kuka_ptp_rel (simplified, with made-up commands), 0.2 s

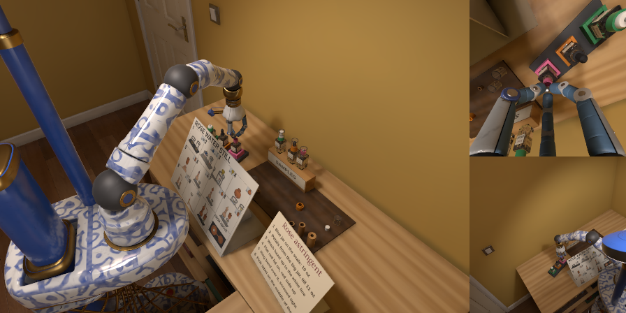R joints -35 52 11 71 -10 58 -1, 496 380 134, 0 0 -100, 67 74 0, 8, tips 0 -12 146, 10 6 146, -10 6 146. Torso joints 570. Base. Camera 217 -645 978, 19 71 -68, 96 -29 -4

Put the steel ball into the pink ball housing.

PTP_REL {A1 0.02, A2 0.89, A3 -0.11, A4 -0.03, A5 -0.12, A6 -0.88, A7 -0.03}
GRIP(0.0)
